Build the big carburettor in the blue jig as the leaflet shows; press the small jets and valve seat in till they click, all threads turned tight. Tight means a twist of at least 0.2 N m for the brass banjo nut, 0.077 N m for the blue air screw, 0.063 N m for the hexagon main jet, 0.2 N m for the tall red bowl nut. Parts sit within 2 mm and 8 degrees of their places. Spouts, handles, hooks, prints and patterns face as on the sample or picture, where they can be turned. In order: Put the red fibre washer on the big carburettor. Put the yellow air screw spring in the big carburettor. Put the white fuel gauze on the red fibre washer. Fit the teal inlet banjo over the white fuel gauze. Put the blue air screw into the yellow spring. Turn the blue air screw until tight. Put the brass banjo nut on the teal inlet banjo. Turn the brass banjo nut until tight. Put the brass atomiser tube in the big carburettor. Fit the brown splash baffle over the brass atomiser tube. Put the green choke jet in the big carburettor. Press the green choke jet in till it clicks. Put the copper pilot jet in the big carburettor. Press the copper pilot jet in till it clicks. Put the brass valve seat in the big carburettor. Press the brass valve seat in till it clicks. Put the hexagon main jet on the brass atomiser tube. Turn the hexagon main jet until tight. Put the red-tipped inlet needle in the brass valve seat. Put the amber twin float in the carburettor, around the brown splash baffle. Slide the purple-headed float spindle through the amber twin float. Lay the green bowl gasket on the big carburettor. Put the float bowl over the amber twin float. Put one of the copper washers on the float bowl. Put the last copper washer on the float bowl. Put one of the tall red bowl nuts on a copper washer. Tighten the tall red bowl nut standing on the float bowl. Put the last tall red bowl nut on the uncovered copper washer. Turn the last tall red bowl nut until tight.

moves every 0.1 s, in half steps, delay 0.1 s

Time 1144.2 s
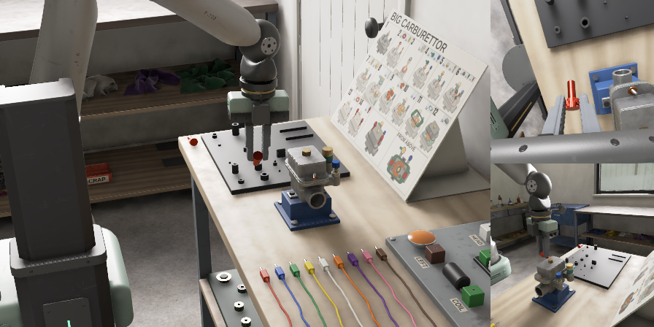C526 R503673605496600494599505512018e435568570

R537464505463506495500
R535464506463506495500
R535464506464504496500
R537464505464504496500
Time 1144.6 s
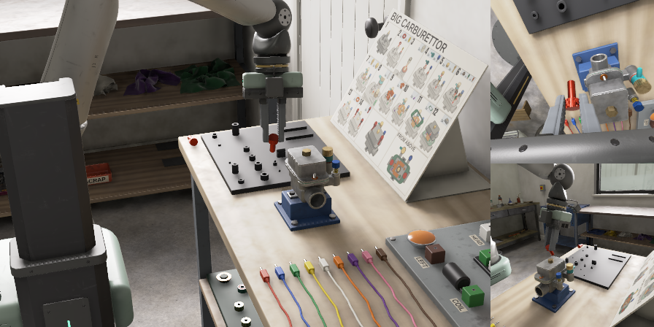C526 R510664606499594466600503507018e444572575

R540468506463506495500e556530534
R539474509463506495500
R535494506463504495500
R530516505466504495500
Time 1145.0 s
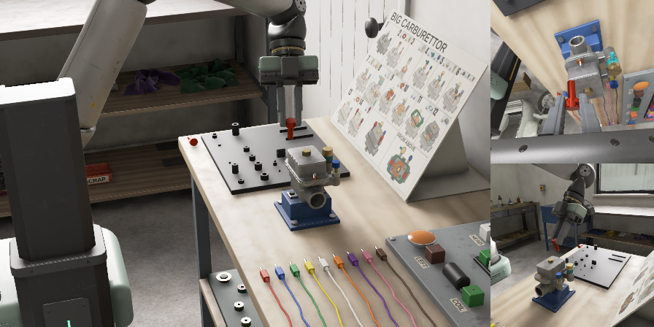C526 R519658607500581442600501502018e455578583

R517524502478502498500
R506524499
R499518498
R500514500
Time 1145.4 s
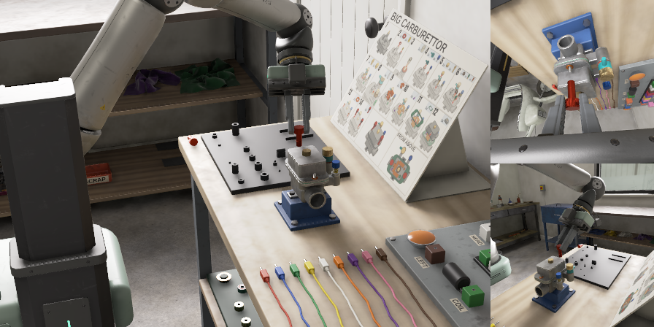C526 R522663608501573432600500500018e462584590

R500508500
hold
hold
hold
R498504501
